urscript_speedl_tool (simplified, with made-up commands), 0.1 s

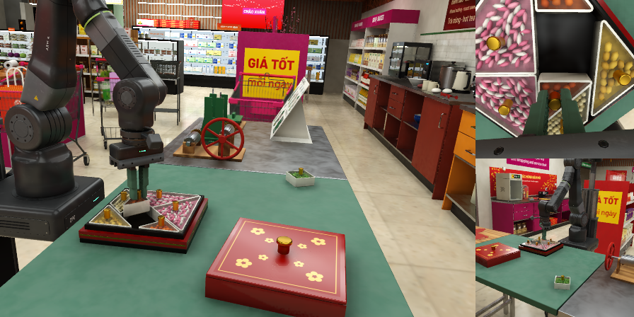R -213 342 805, 0 100 0, -73 0 -68, 14. Base. Camera 1238, 2 29 96, 100 -5 0

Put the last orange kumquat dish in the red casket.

speedl(in_tool([-0.010, -0.003, 0.048, 0.00, 0.00, 0.00]), a=5)
rq_move(255)
set_base([0.000, 0.000, 0.00])
